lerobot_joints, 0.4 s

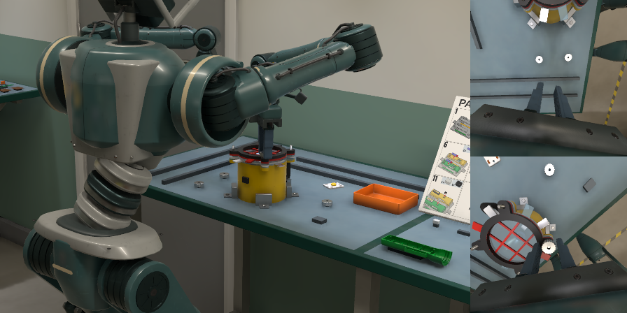R joints 112 33 -111 119 -78 74 117, 370 -99 140, 0 0 -100, -59 -81 0, 32. L joints 98 40 -91 105 97 -93 137, 443 154 176, 0 1 -100, -96 29 0, 22. Torso joints 356. Base. Camera -1089 -1207 659, 74 61 -28, 64 -77 1
{"right_j1.pos": 112.3, "right_j2.pos": 33.0, "right_j3.pos": -111.1, "right_j4.pos": 119.0, "right_j5.pos": -77.7, "right_j6.pos": 73.9, "right_j7.pos": 117.0, "right_grip.pos": 29, "left_j1.pos": 98.4, "left_j2.pos": 40.3, "left_j3.pos": -91.0, "left_j4.pos": 104.8, "left_j5.pos": 97.2, "left_j6.pos": -93.1, "left_j7.pos": 137.5, "left_grip.pos": 20, "t1.pos": 356.0, "forward.pos": 0.0, "left.pos": 0.0, "turn_left.pos": 0.0}

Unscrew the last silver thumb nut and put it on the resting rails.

{"right_j1.pos": 112.7, "right_j2.pos": 33.2, "right_j3.pos": -111.6, "right_j4.pos": 119.2, "right_j5.pos": -77.4, "right_j6.pos": 73.1, "right_j7.pos": 123.5, "right_grip.pos": 20, "left_j1.pos": 98.4, "left_j2.pos": 40.4, "left_j3.pos": -90.9, "left_j4.pos": 104.8, "left_j5.pos": 97.2, "left_j6.pos": -93.1, "left_j7.pos": 137.4, "left_grip.pos": 20, "t1.pos": 356.0, "forward.pos": 0.1, "left.pos": -0.1, "turn_left.pos": 0.0}
